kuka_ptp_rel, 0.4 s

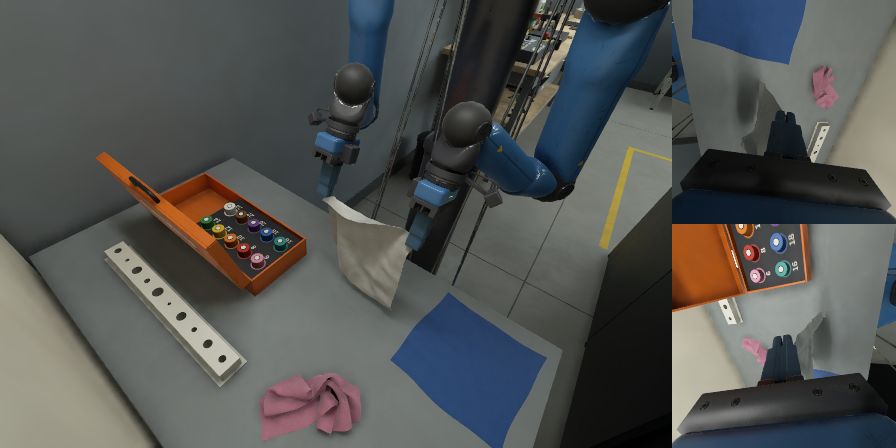R joints -30 -17 146 -11 -109 -65, 334 -117 262, 36 0 -93, -93 1 -36, 1. L joints -31 -17 145 -11 -108 -64, 334 111 256, 36 0 -93, 93 -1 36, 2. Torso joints 845. Base. Camera 772 252 701, -58 -44 -69, -63 77 4

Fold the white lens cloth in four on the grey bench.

R: PTP_REL {A1 0.89, A2 0.68, A3 -0.80, A4 0.33, A5 0.25, A6 -0.70}
R: GRIP(0.0)
L: PTP_REL {A1 1.06, A2 0.86, A3 -0.76, A4 0.36, A5 0.05, A6 -0.89}
L: GRIP(0.0)
